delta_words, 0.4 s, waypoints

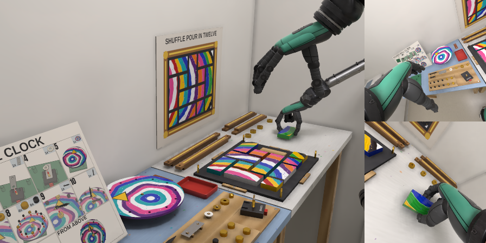R 442 551 1544, 0 100 0, -82 0 57, 45, tips 15 16 124, 24 77 125, 7 77 125, -10 40 63, -21 39 57. L 217 188 781, 0 100 0, 96 0 -28, 96, tips 15 12 123, 21 -106 124, 4 -106 125, -13 -107 122, -28 -104 102. Base. Camera 574, 0 32 95, 100 -1 0

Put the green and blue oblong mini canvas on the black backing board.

R left 24 up 44 near 45 ccw 20 close 15t501515498i500493499m499492499r500500496l500501497 L right 0 tipaway 0 B500500500
